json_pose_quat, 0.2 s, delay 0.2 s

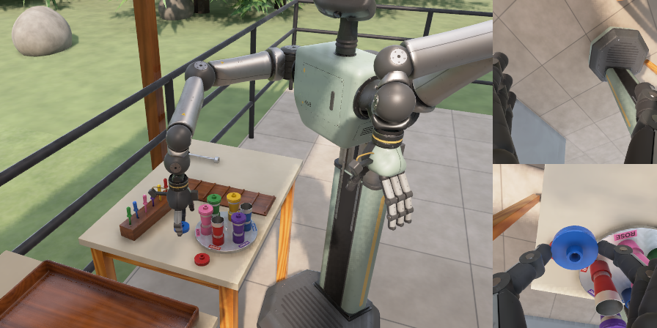R 598 -68 120, 1 -1 -100, -52 -85 0, 46, tips 0 -33 145, 23 89 139, 0 30 146, -23 88 140. L 336 448 438, 0 0 -100, 0 -100 0, 126, tips 0 76 145, 23 -74 147, 0 -74 147, -23 -74 147. Base. Camera 974 967 974, -44 -74 -50, -86 50 1
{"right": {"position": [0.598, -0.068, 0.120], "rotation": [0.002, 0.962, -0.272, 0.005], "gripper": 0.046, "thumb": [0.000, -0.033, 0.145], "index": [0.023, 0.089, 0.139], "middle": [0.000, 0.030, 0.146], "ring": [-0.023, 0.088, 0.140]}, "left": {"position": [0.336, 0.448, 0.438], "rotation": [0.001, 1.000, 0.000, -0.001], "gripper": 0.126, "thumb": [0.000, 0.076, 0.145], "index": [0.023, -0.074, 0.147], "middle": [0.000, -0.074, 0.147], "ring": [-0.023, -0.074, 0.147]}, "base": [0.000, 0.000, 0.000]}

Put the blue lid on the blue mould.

{"right": {"position": [0.548, -0.067, 0.187], "rotation": [0.003, 0.907, -0.422, 0.005], "gripper": 0.031, "thumb": [0.000, -0.026, 0.143], "index": [0.023, 0.080, 0.145], "middle": [0.000, 0.021, 0.145], "ring": [-0.023, 0.084, 0.143]}, "left": {"position": [0.336, 0.448, 0.437], "rotation": [0.001, 1.000, 0.000, 0.000]}}
